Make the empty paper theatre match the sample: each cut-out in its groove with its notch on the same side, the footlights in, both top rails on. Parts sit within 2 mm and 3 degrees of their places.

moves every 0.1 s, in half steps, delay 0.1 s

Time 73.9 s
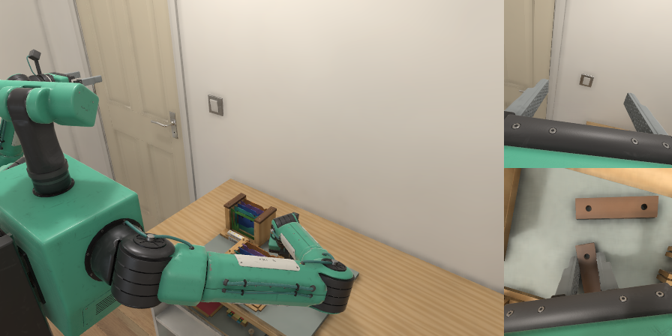C530 R531744507508595531597499477025e542665402 L368593565559506581581494441110e290669533

R502438499e511468498
R502418499e511464496
R499406498
R496404498500502500500
R489410497500504500500
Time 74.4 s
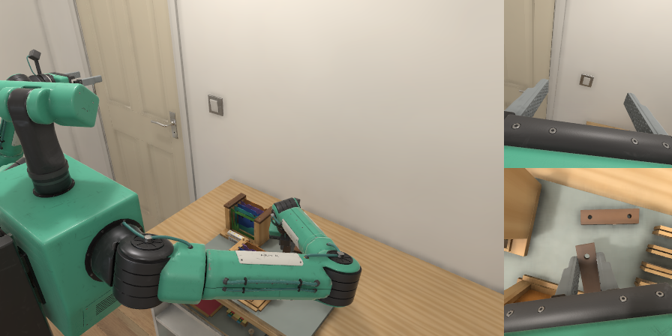C530 R532727507508595531597499477025e545656400 L368593565559506581581494441110e290669533

R471430494498510501500
R451448492498516501500
R428476489499522498500
R411492488499528498500
R403502486500530500500e489508544
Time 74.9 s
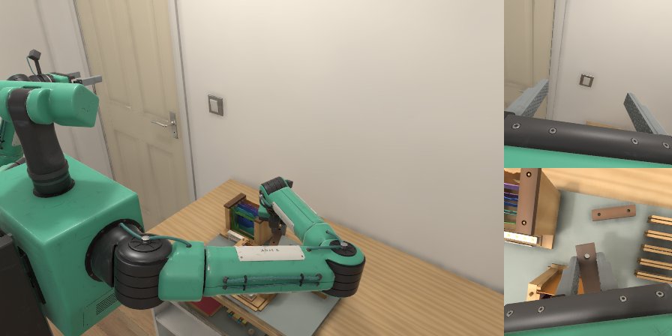C530 R521710506512595530594499465025e546651402 L368593565559506581581494441110e290669533

R402504484500532500500
R412502485500530500500
R425502487500524500500
R447502490500518500500
R467502492500510500500
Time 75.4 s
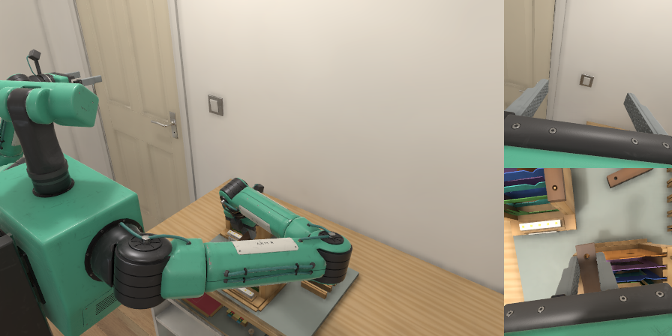C530 R497711503520595526581499441025e542654414 L368593565559506581581494441110e290669533

R485500495
R495498496501502502500
R501498497
R501498497500500500500
hold
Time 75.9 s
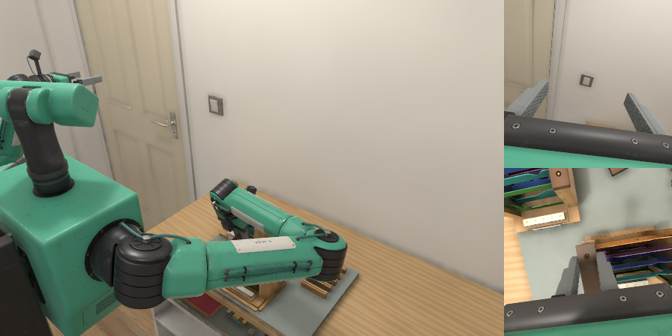C530 R492712502520595525578500437025e540656416 L368593565559506581581494441110e290669533

R502502499
R502508499
R501510497
R501508497
R501508497500502500500
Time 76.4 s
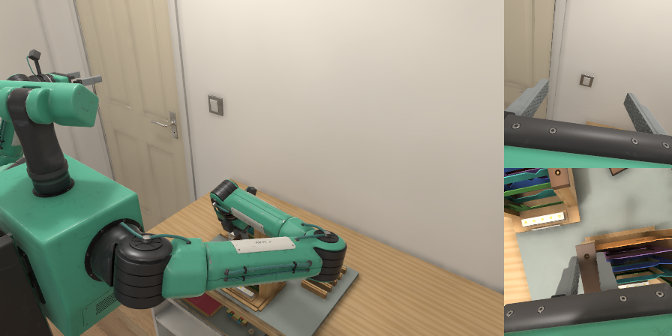C530 R492713503520595525578500437025e540657417 L368593565559506581581494441110e290669533

R499510498
R499510498
R501508497
R501504497
hold
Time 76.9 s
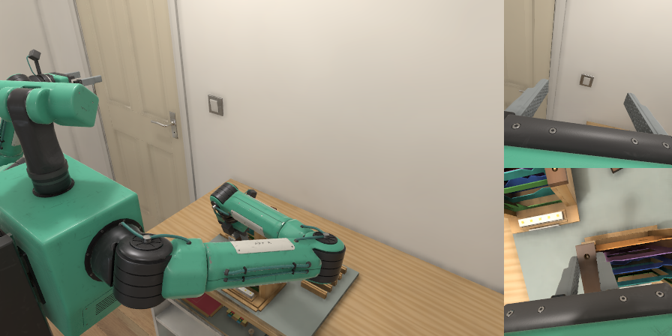C530 R492716503521595525577500436025e540658417 L368593565559506581581494441110e290669533

hold
R501498497500500500515
hold
hold
hold
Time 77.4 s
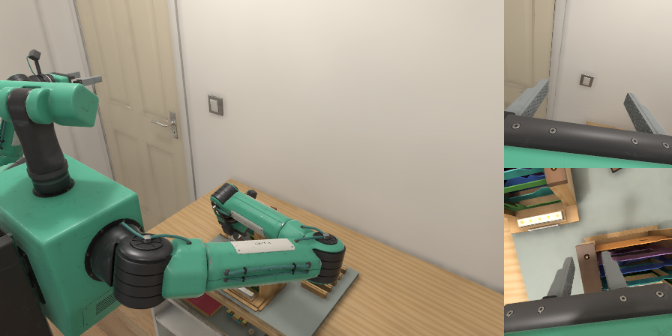C530 R493716503521595525577500436040e540658417 L368593565559506581581494441110e290669533

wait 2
R501492497
R501484497
R510474501502506499500
R522472505503514498500
R544482511504528495500
R564496517506540494500
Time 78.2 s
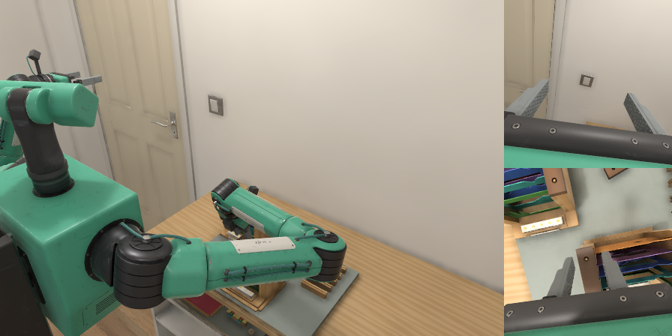C530 R495712504523594525574500433040e540656417 L368593565559506581581494441110e290669533

R580514524507552491500
R591526527505560490500e489510521
R594532528505562490500e486512527
R594532528506562487500
R592532524503560486500
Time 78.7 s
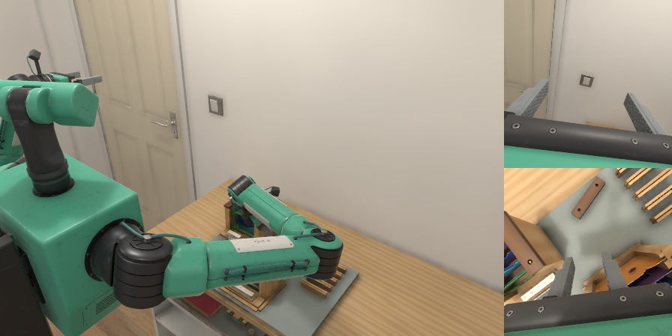C530 R517716511539591514534500406040e538658420 L368593565559506581581494441110e290669533

R593532523501562486500
R591534523501560486500
R582536523500556488500
R566536516498546489500
R548534511499534491506
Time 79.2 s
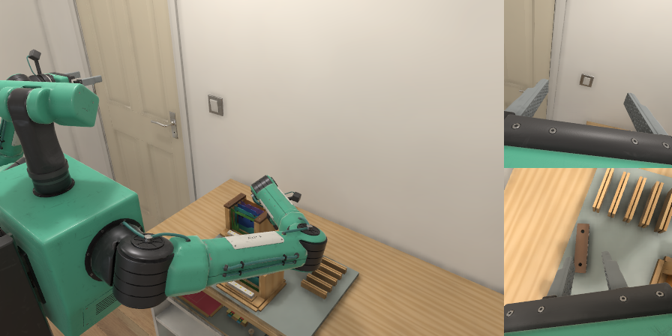C530 R541725518550586489479500402040e531663433 L368593565559506581581494441110e290669533

R526528505501520495500
R513520502501508497500
hold
R501502497
hold
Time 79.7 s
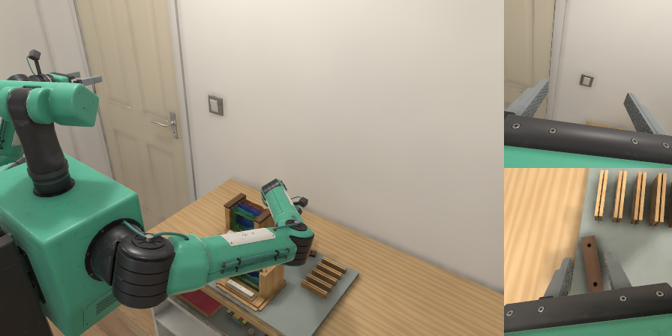C530 R548732520551584479462501408046e525666439 L368593565559506581581494441110e290669533

hold
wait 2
R500508496
R500520496
R500536496503502501500
R500546496
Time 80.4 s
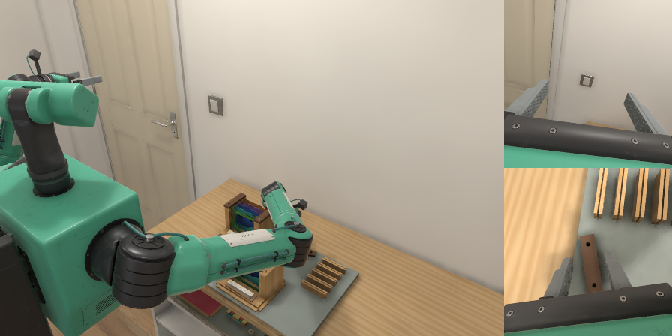C530 R548735520551584480462501408046e525667439 L368593565559506581581494441110e290669533

R500540496
R499526498
R501512497
hold
hold
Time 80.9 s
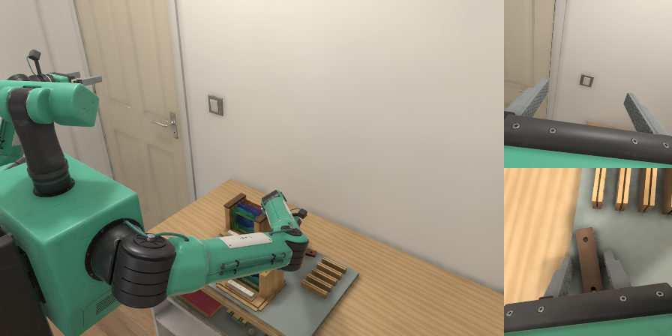C530 R548743519551584480461502408046e522672440 L368593565559506581581494441110e290669533

R500498496500500500468
hold
hold
hold
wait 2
R501490497
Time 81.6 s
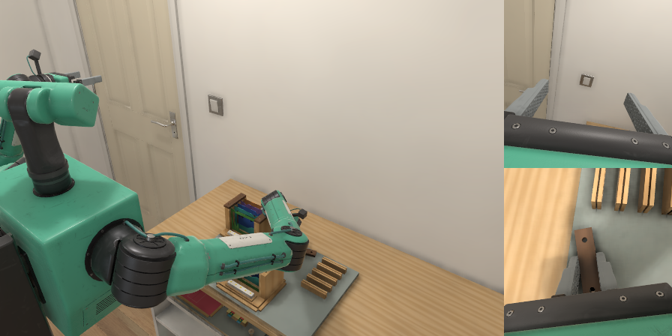C530 R548743519551584480461501408025e522672440 L368593565559506581581494441110e290669533

R501478497
R501456497
R498436497500498500500
R494420490500492500500
R488418477500482500500
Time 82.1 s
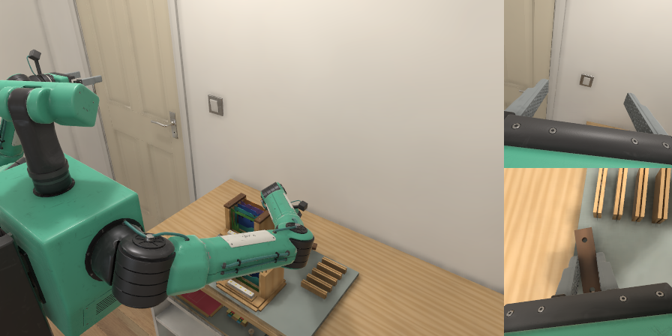C530 R547733519551584481463502407025e525668438 L368593565559506581581494441110e290669533

R477428458500468500500
R466442439498454501500
R457454425498444501500
R453460421498438501500e549466398
R447462420500436500500e541464398
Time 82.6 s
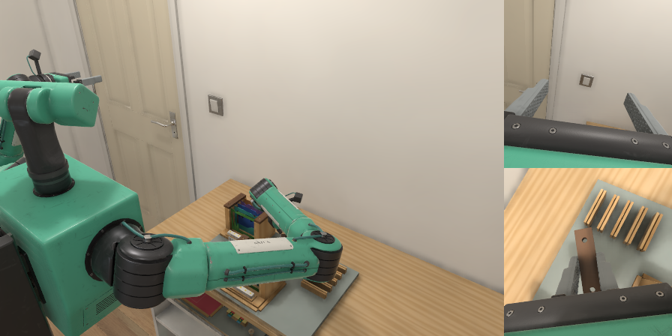C530 R539717505555584502501502400025e539659419 L368593565559506581581494441110e290669533

R445462421500436500500
R444464419498436501500
R445464421498436501500
R446472423500438500500
R451482429500444500500e505476399
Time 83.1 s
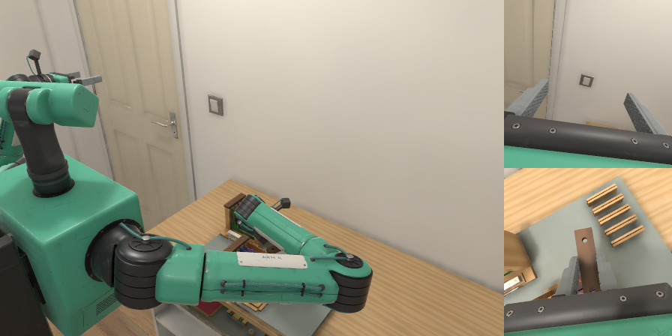C530 R524707485546583532557500418025e547651391 L368593565559506581581494441110e290669533

R464502447501460502500e497486429
R476520468501474502500e497498453
R488528484498486501500e498506480
R496524493
R499514498
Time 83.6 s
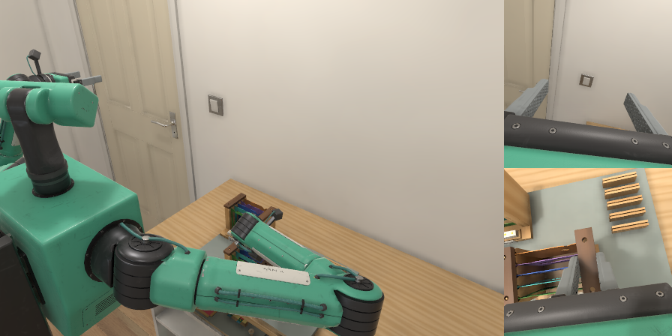C530 R517710475535583543577500437025e547648373 L368593565559506581581494441110e290669533

hold
hold
hold
R502502499
R503508501
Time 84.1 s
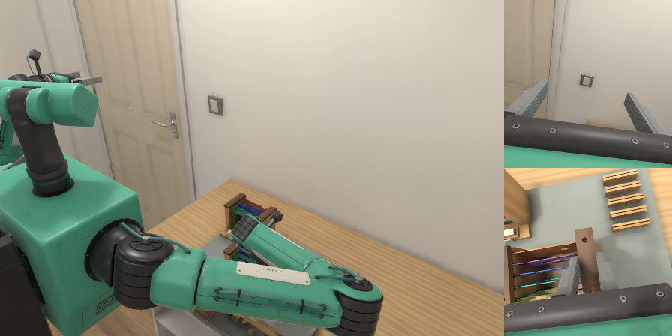C530 R517711475535583543577500436025e547649374 L368593565559506581581494441110e290669533

R502510499
R501508497501500497500
R501508497
R498510497
R499510498
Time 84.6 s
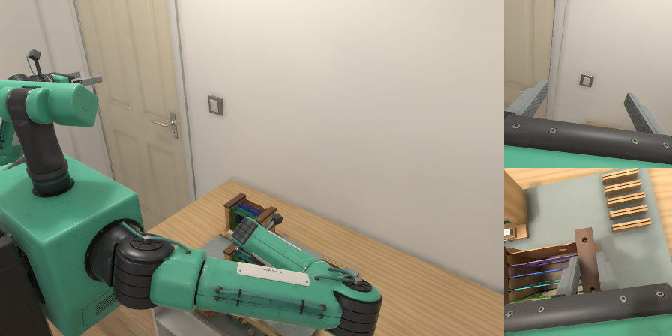C530 R518714475536583543577499436025e547650374 L368593565559506581581494441110e290669533

R499508498
R501504497
hold
hold
R499500498
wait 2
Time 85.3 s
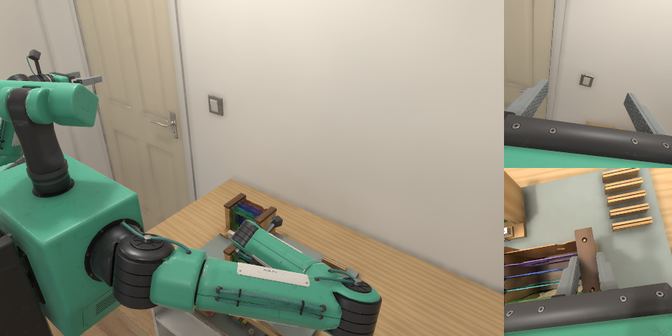C530 R518716475536583543577499436025e547651374 L368593565559506581581494441110e290669533

R499500498500500500515
hold
hold
hold
R499492498
R499484498
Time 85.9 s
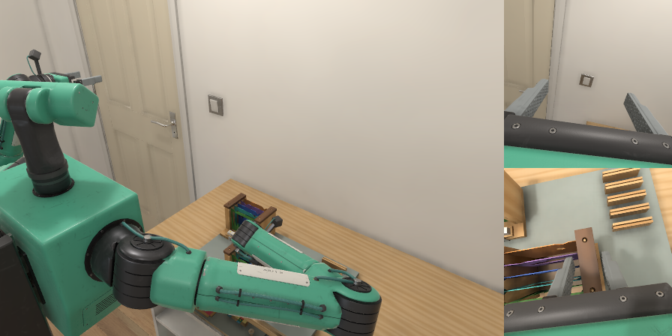C530 R518716475536583543577499436040e547651374 L368593565559506581581494441110e290669533

R498470497
R495452491
R491436485500500500509e504470488
R484424477e505462485
R479422473500500500525e504464484
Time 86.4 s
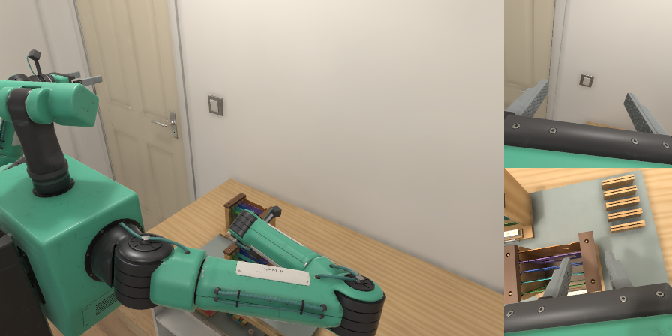C530 R516704473536583543577499437049e547647372 L368593565559506581581494441110e290669533

R478428471e502470485
R481442476500500500540e501476490
R486460485
R494478490
hold
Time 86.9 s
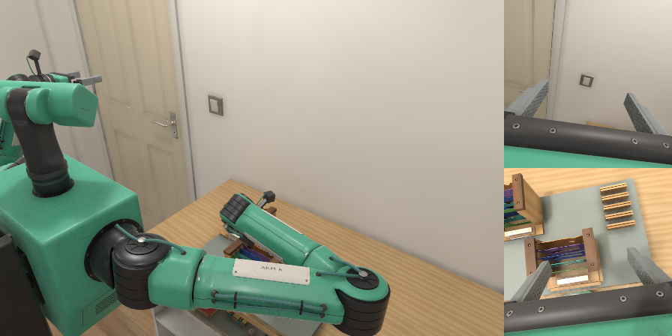C530 R511689468536583543577500437110e547639369 L368593565559506581581494441110e290669533

hold
R499498498
hold
hold
hold
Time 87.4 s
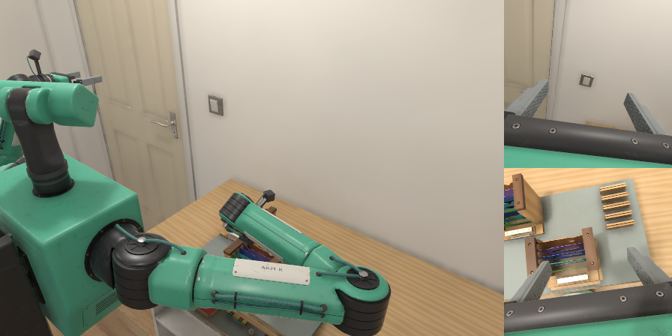C530 R511688467536583543577500437110e547639369 L368593565559506581581494441110e290669533

hold
hold
hold
hold
hold
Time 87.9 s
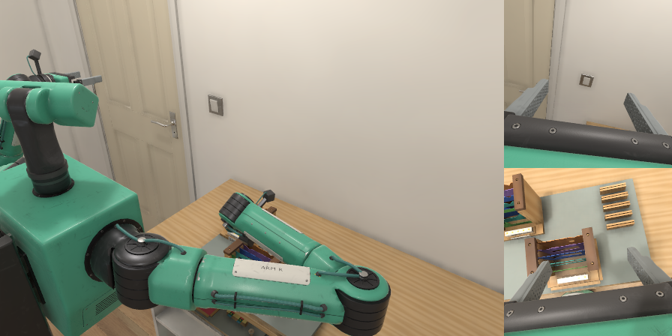C530 R511688467536583543577500437110e547639369 L368593565559506581581494441110e290669533

done
